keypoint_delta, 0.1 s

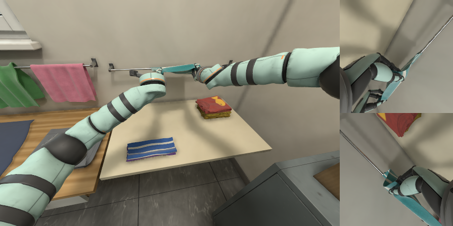R 135 182 600, -19 -37 91, -8 93 37, 0, tips 13 33 106, 19 41 105, 4 42 106. L -37 183 520, 11 -38 92, -5 -93 -38, 0, tips 13 -33 106, 18 -42 106, 6 -41 106. Base. Head -6 26. Camera 1284, 2 64 77, 100 -2 0

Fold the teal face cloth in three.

R501501501500500500500500500t502524490i497486493m500493496 L501500501500501500500501500t503475490i498515493m498508495 B455508531
